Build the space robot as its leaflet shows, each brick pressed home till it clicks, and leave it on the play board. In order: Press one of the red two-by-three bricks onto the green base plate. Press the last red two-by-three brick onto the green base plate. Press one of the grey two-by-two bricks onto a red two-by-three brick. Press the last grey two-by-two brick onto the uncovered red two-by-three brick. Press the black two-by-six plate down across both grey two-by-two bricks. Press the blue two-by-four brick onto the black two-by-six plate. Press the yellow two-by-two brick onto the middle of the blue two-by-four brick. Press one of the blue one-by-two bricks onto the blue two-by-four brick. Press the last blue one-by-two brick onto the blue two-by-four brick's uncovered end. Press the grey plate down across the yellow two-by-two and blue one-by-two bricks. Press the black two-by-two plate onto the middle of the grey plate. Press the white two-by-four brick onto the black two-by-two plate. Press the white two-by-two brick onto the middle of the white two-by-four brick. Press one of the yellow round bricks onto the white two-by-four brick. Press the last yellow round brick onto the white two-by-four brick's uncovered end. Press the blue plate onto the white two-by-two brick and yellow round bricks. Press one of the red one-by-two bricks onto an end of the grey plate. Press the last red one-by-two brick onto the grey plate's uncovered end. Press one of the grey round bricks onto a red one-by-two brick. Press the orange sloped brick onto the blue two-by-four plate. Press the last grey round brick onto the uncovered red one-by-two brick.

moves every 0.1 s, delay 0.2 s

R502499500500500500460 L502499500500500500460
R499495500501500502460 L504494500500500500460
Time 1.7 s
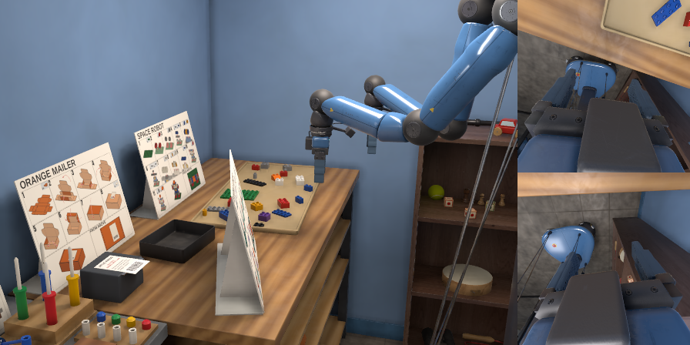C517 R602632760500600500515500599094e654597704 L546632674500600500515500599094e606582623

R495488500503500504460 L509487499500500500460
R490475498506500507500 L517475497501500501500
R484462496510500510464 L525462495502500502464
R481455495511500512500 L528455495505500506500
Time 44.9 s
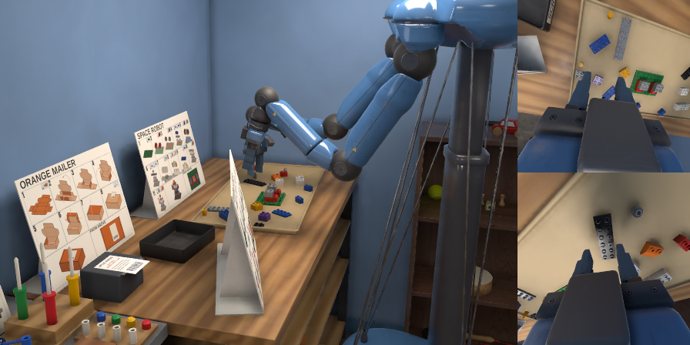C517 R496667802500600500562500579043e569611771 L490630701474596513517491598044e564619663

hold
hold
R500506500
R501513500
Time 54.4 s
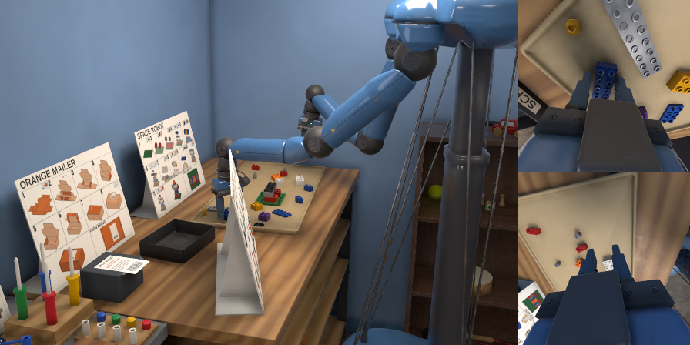C517 R550648830489599512597513481030e603626769 L473675704500600500583500555039e545603670

L500500500
hold
L500500500
hold
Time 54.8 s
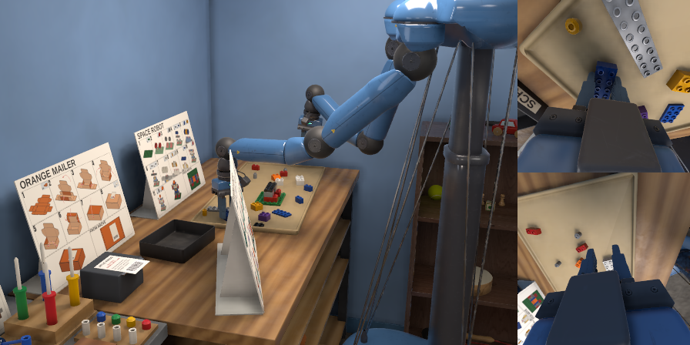C517 R550648830489599512597513481030e603626769 L473675704500600500583500555030e545603670

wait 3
L501491501
L504482505500502500500
L514479519500509500500
L524479533500515500500
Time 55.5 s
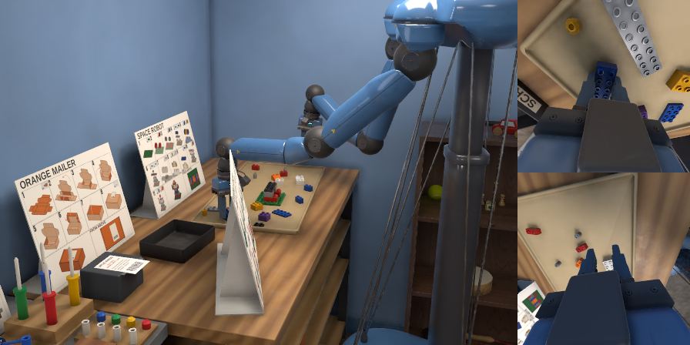C517 R550648830489599512597513481030e603626769 L473672704500600500584500555030e546604670

L531479542500519500500
L535479546500521499500
L536481548500522499500
L537484549500523500500
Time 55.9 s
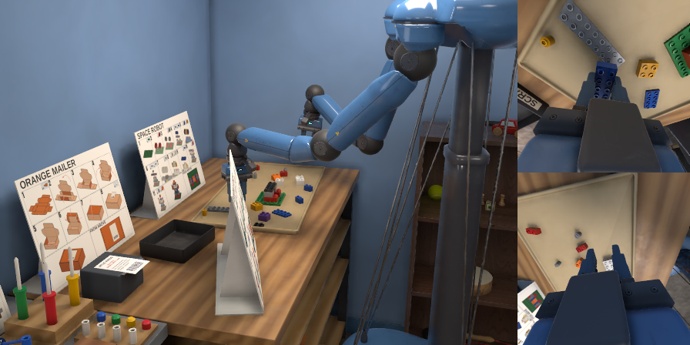C517 R550648830489599512597513481030e603626769 L485663719499600500594500533030e553607677

L537489549500523500500
L536494548500522499500
L531498542501519499500
L525501533501515500500
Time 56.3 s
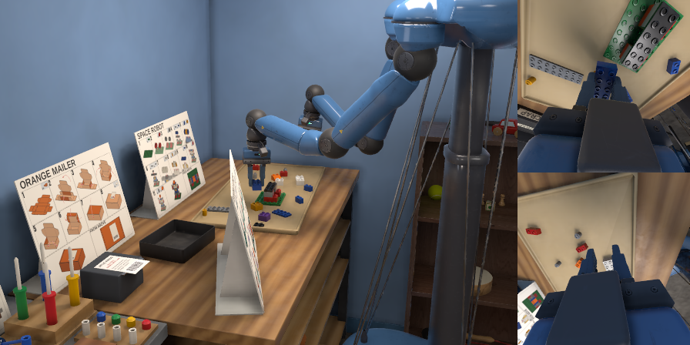C517 R550648830489599512597513481030e603626769 L501657740500600499600500499030e559606687

L515507519500509500500
L506510508500504500500
L501507502
hold
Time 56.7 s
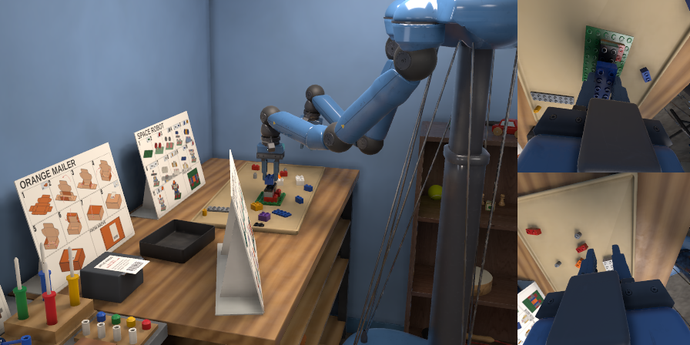C517 R550648830489599512597513481030e603626769 L511659752500600499598500480030e562604692

hold
hold
L500501500
hold
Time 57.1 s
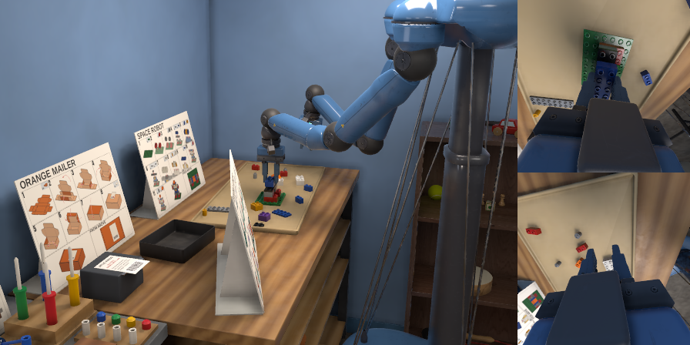C517 R550648830489599512597513481030e603626769 L511660753500600500598500479030e562604692

L499501500
L499501500
L500502500
L500502500
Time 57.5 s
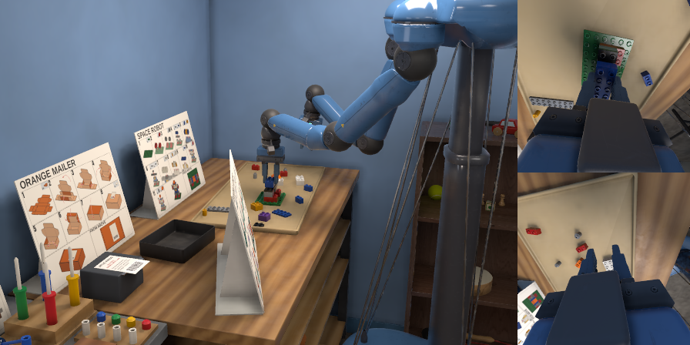C517 R550648830489599512597513481030e603626769 L510661753500600500598500479030e562603692

L501503500
L500505500
L500509500
L501512500
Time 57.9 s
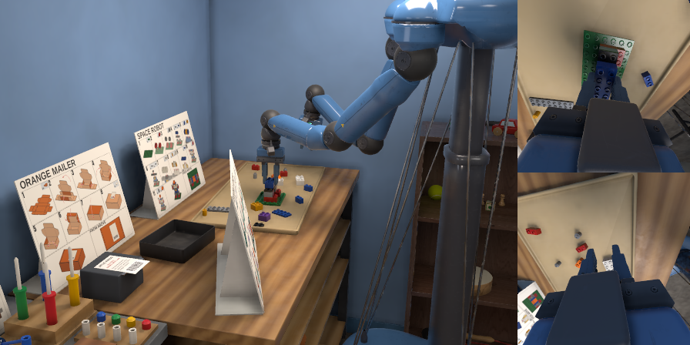C517 R550648830489599512597513481030e603626769 L510662753500600500598500479030e562603692

L501513500
hold
hold
hold
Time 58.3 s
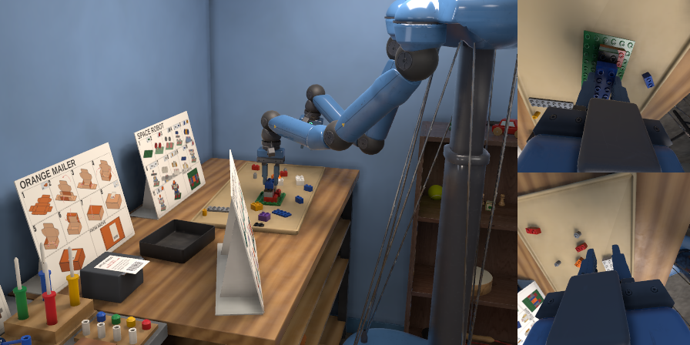C517 R550648830489599512597513481030e603626769 L510662753499600500598501479030e562603692

L501505500
L501502500500500500513
L501501500
hold
hold
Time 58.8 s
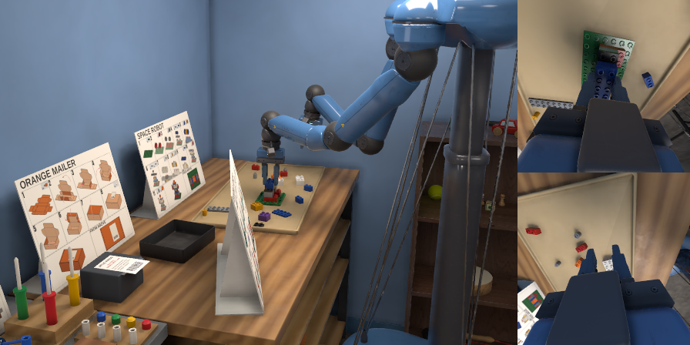C517 R550648830489599512597513481030e603627769 L510662753500600500598500479030e562604692

L500498499
L500493499
L500489500
L500489500
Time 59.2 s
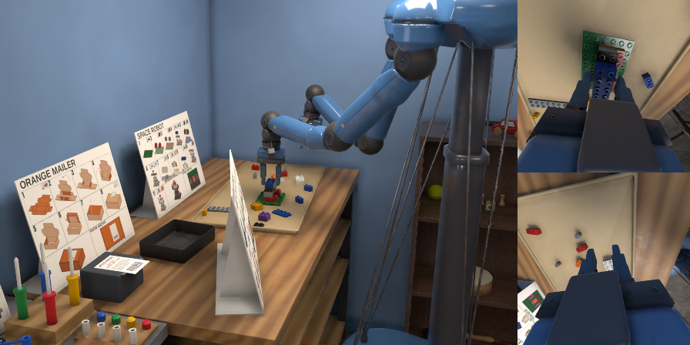C517 R550648830489599512597513481030e603626769 L511662753500600500598500479043e562604692

L500490499
hold
L500498500
hold
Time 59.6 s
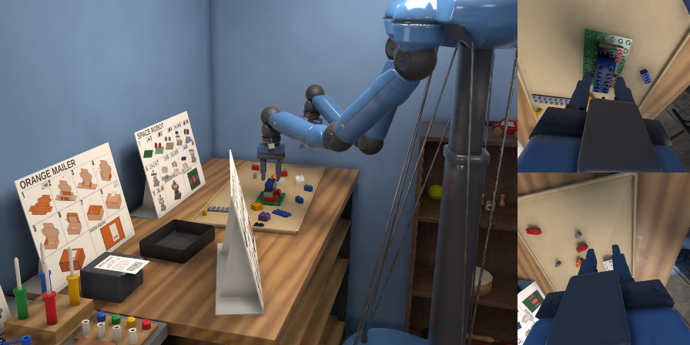C517 R550648830489599512597513481030e603626769 L510658753500600500598500479043e562604692

L500500500500500500469
hold
hold
hold
hold
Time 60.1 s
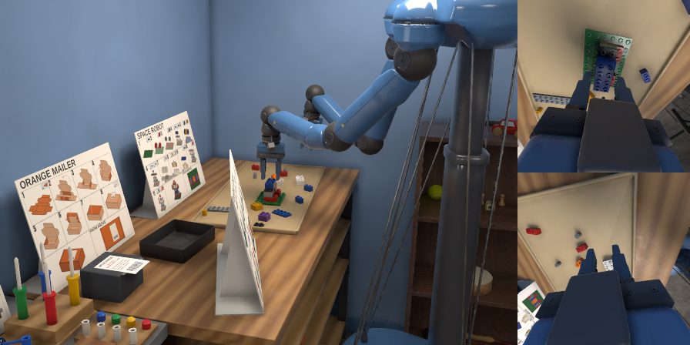C517 R550648830489599512597513481030e603626769 L510658753500600500598500479043e562604692

hold
hold
hold
L500502500
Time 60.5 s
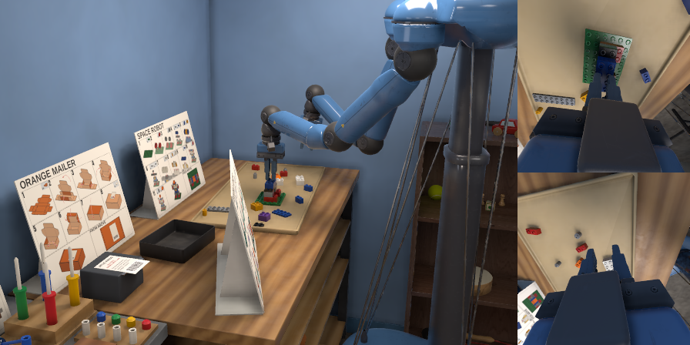C517 R550648830489599512597513481030e603626769 L510658753500600500598500479012e562604692

L500506500
L500509500
L500511500
L500513499
hold
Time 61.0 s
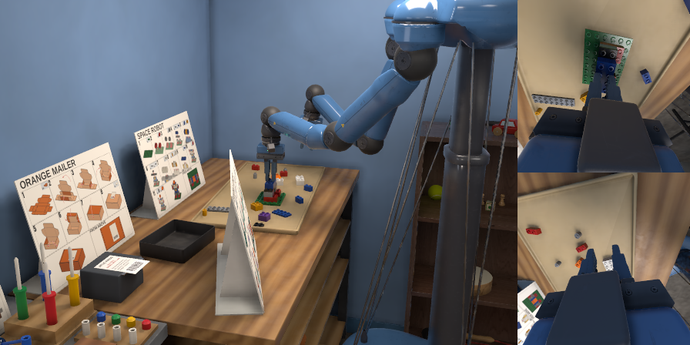C517 R550648830489599512597513481030e603626769 L510658753499600500598501479012e562603692

hold
hold
hold
L501509499
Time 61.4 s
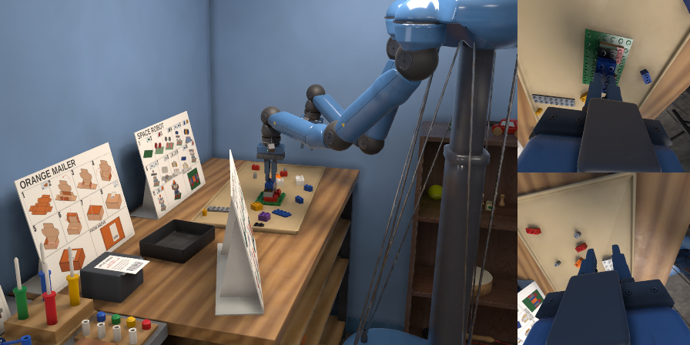C517 R550648830489599512597513481030e603626769 L510658753499600500598501479012e562603692

L501504499
L501500500
L500496499
L500490498500499500500
L498486493500495500532
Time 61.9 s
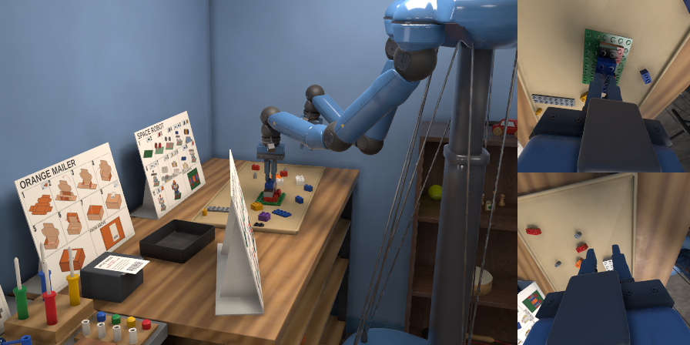C517 R550648830489599512597513481030e603627769 L510658753500600500598500479012e562604692

L491490482500484500500
L485498469500472500500
L481507459500464500500
L479516455500462500500
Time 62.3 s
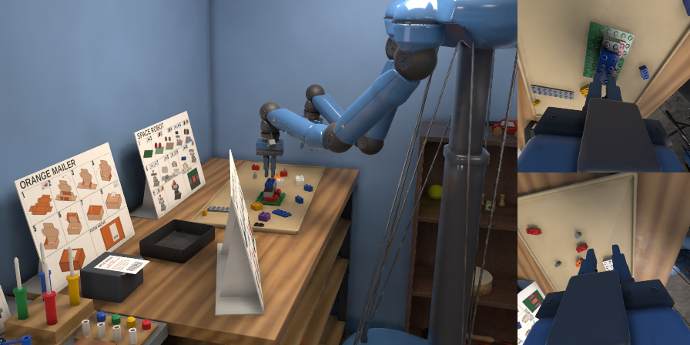C517 R550648830489599512597513481030e603626769 L508654747500600500600500497022e561606687

L483522462500468500500
L488525473500476500500
L493520484500485500500
L496513491500492500500
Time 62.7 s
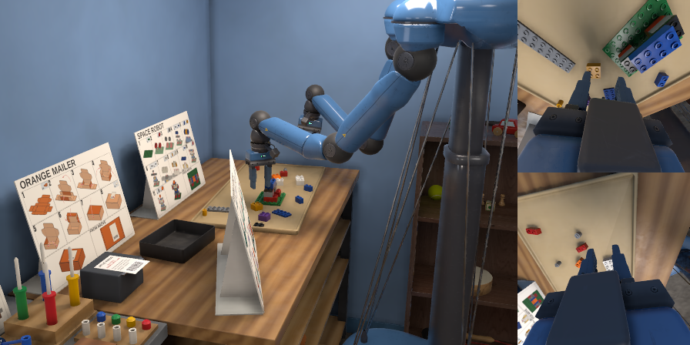C517 R550648830489599512597513481030e603626769 L500662730500600500589500546044e560611678

L498505496
L500501499500499500500
L500500500
hold
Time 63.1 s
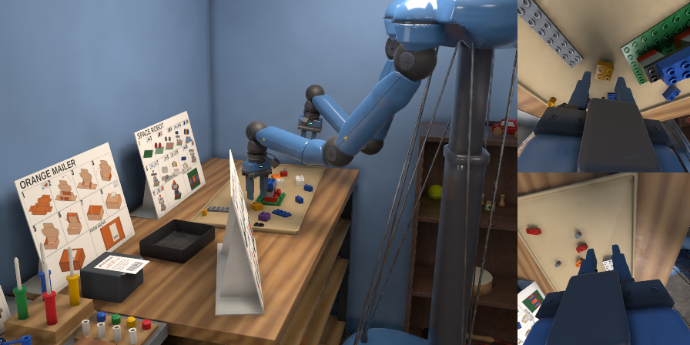C517 R550648830489599512597513481030e603626769 L498666727500600500583500556044e560612677

L500501500
L500509501500501500500
L500518502500502500500
L500519502
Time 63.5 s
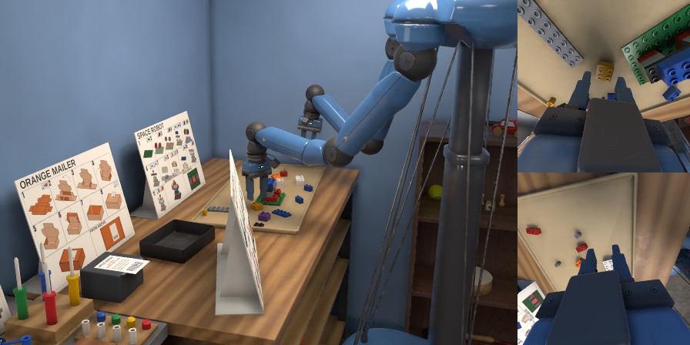C517 R550648830489599512597513481030e603626769 L498667727500600500583500556044e560612677

L500516501
L500509500
hold
hold
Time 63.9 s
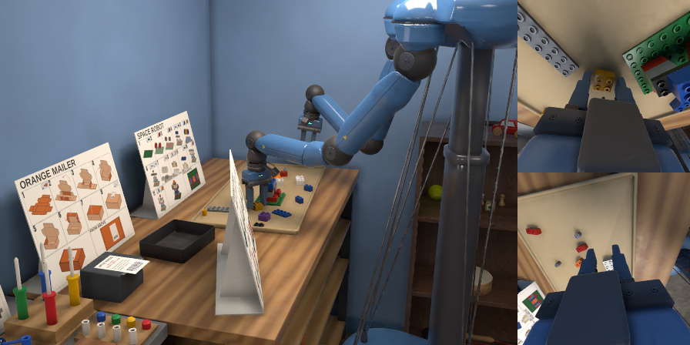C517 R550648830489599512597513481030e603626769 L498675727500600500584500555044e560611677

L501500499500500500460
L500500499500500500460
L500500500500500500460
L500499500500500500460
L500499500500500500469
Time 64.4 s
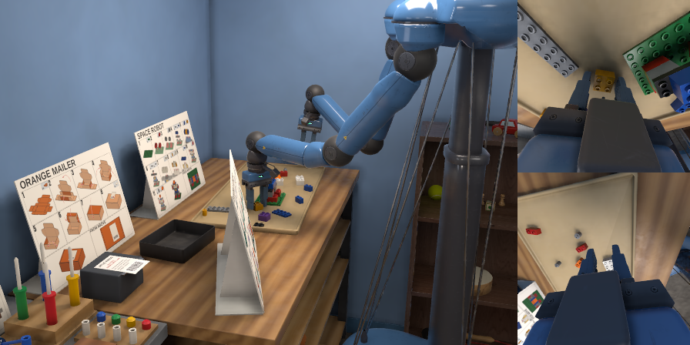C517 R550648830489599512597513481030e603626769 L498675727500600500584500555036e560612677

hold
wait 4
L501489501
L502476504500497500500
L506461512500489500500
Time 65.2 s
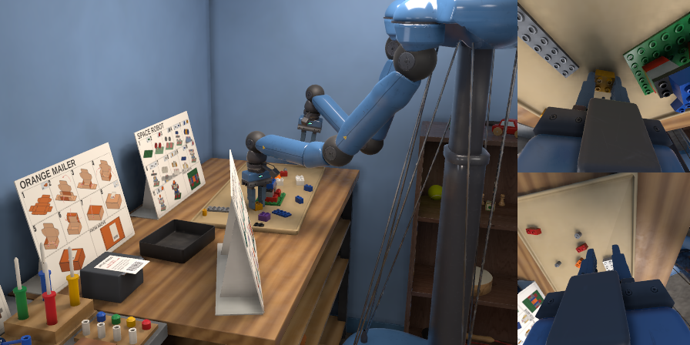C517 R550648830489599512597513481030e603626769 L498675727500600500584500555030e560611677

L512451523499480500500
L518458536499470500500
L522473545500462500500
L521488544500462499500
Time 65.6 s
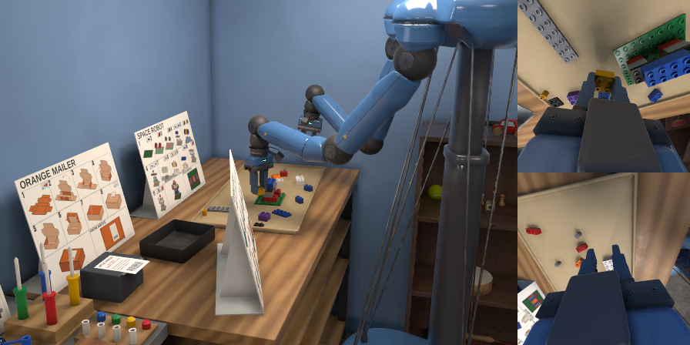C517 R550648830489599512597513481030e603626769 L501657734499600500569500572030e561609683

L518498536500468499500
L511506522501481500500
L505510509501492500500
L501508501
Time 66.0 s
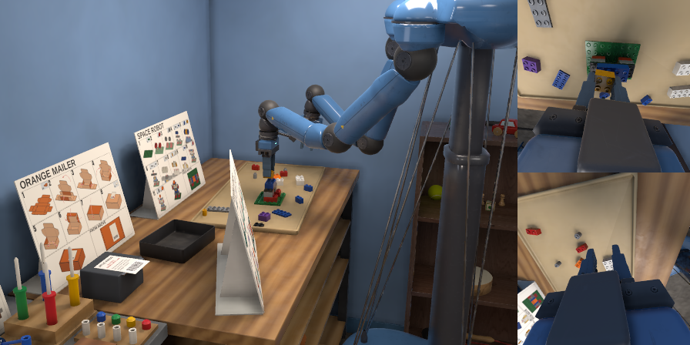C517 R550648830489599512597513481030e603626769 L510653752500600499525501597030e562603692

hold
hold
hold
L500500500
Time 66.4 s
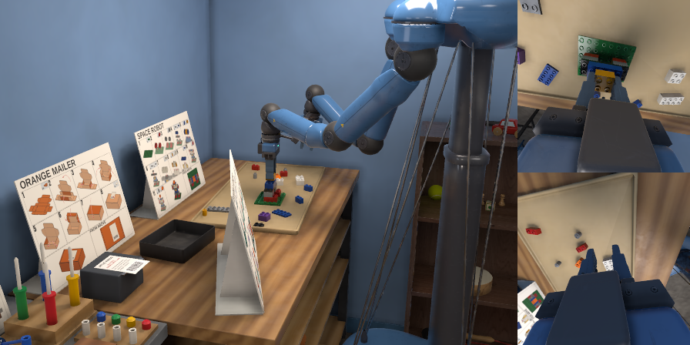C517 R550648830489599512597513481030e603626769 L511656753500600500521500598030e562603692

L500501501
L500502501500499501500
hold
L500502499500500500500
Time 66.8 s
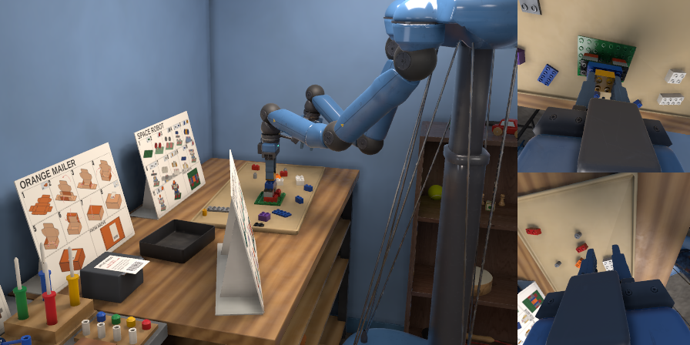C517 R550648830489599512597513481030e603626769 L510656753500600500521500598030e562603692

L500502499
L500503500
L501505500
L501507500
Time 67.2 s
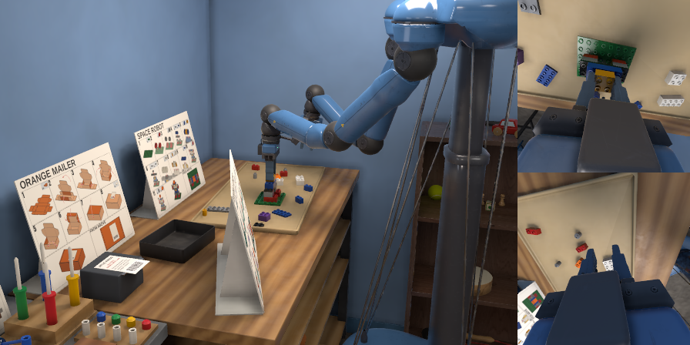C517 R550648830489599512597513481030e603626769 L510657753500600500520500598030e562603692

L501508500
L501508500
hold
hold
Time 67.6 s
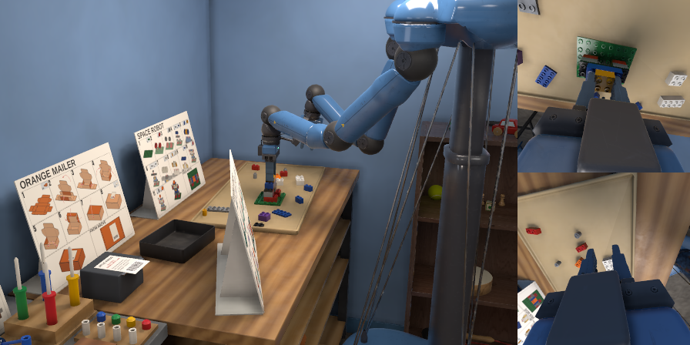C517 R550648830489599512597513481030e603626769 L510658753500600500520500598030e562603692

L501503500
L501501500500500500513
hold
hold
hold
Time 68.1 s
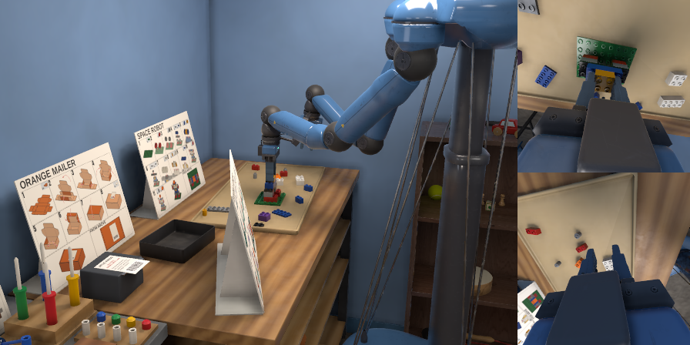C517 R550648830489599512597513481030e603626769 L510658753499600500520500598030e562604692

L500500500
hold
L500498500
L500489499
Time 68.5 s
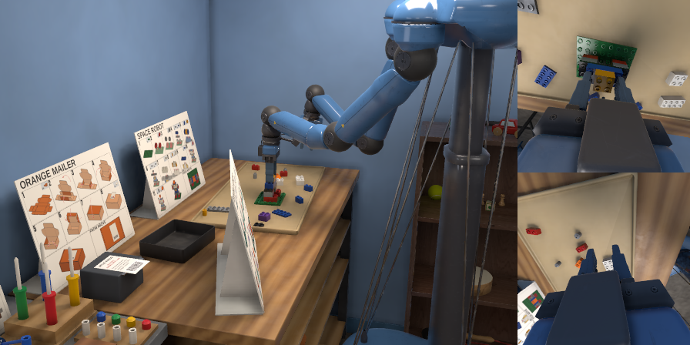C517 R550648830489599512597513481030e603626769 L511658753500600500520500598043e562604692

L502480499500499500500
L511480496500492500500
L523488492500483499500
L538504487500471500500
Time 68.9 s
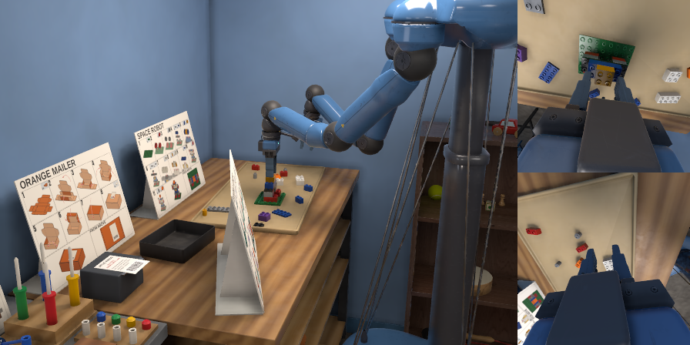C517 R550648830489599512597513481030e603626769 L511652753499600500518500598043e562604692

L548520483499463500500
L544529484499467499500
L532531488500476500500
L517527494500486500500
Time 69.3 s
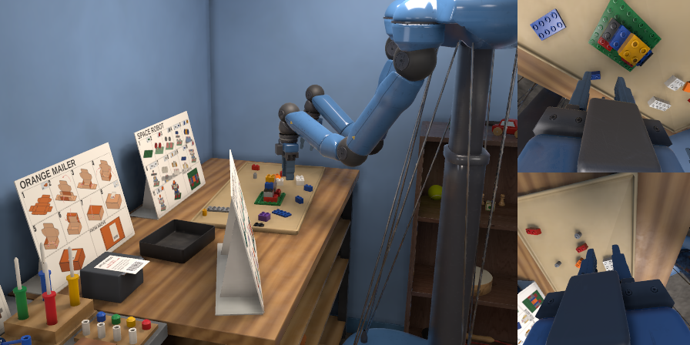C517 R550648830489599512597513481030e603626769 L530658746500600500469500595043e575616682

L506519498
L501510500
hold
hold
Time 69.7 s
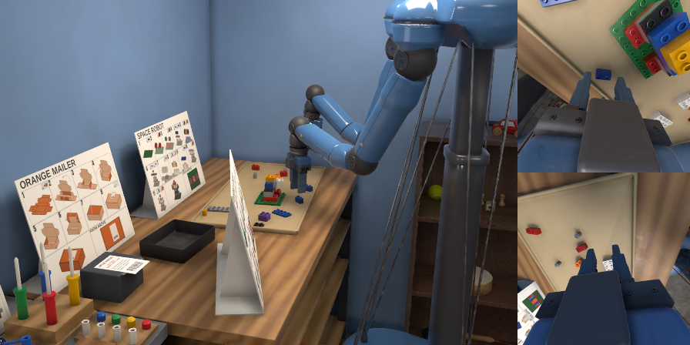C517 R550648830489599512597513481030e603626769 L535667744500600500457500590043e579619679

hold
hold
L500509499500496500500
L499519499500494500500
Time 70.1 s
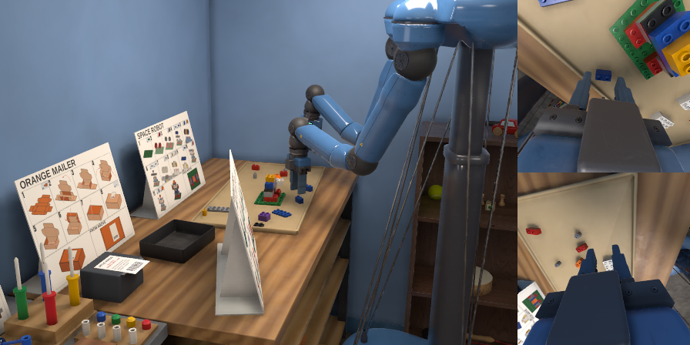C517 R550648830489599512597513481030e603626769 L535667744500600500457500590043e579619679

L499520500500496500500
L500516500
L500509500
hold
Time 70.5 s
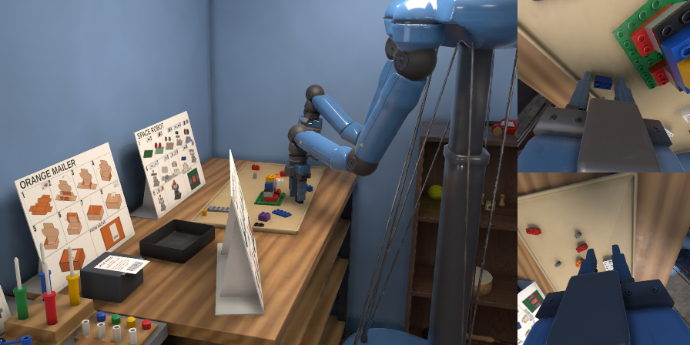C517 R550648830489599512597513481030e603626769 L534674744500600500452500588043e579620678

hold
L500499500501500500460
L501500500500500500460
L501500500500500500460
hold
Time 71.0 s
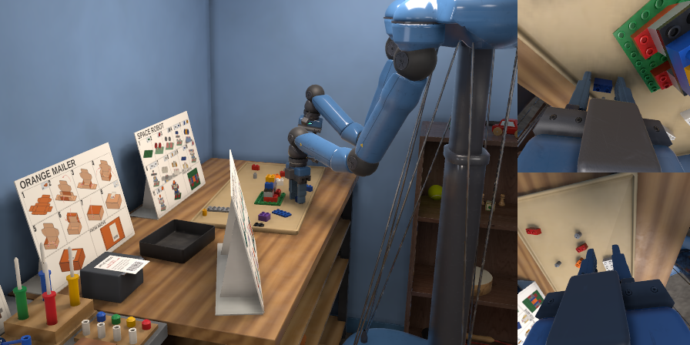C517 R550648830489599512597513481030e603626769 L534675744500600500452500588043e579620678

hold
L500500500500500500467
hold
hold
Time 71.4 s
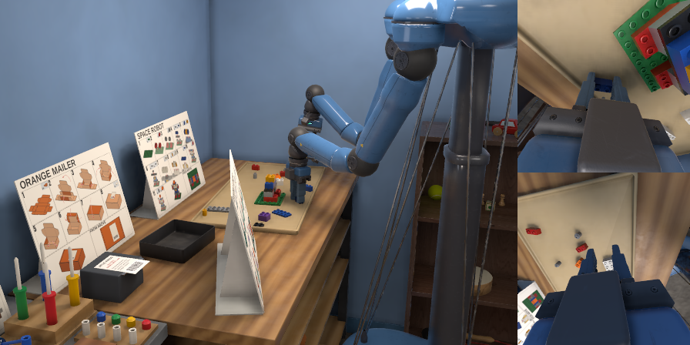C517 R550648830489599512597513481030e603626769 L535675744500600500452500588030e580620678

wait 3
L499491500500499500500
L497481500500497500500
L488471500500489500500
L478463500500479500500
L471457500500473500500
